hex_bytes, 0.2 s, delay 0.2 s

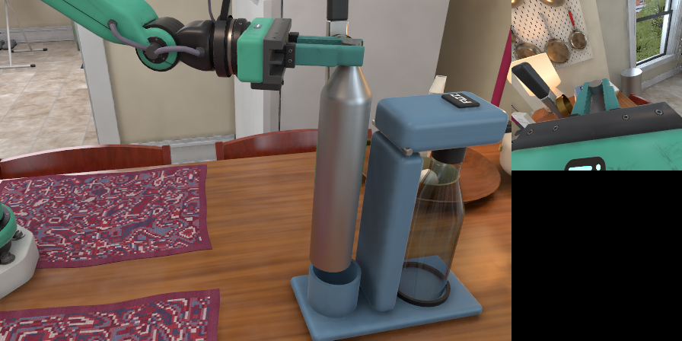R 107 134 507, 99 1 -15, -15 0 -99, 22. Camera 1288, 0 49 87, 100 1 0

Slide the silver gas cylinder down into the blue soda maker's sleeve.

7EF7FD803800800800FFF
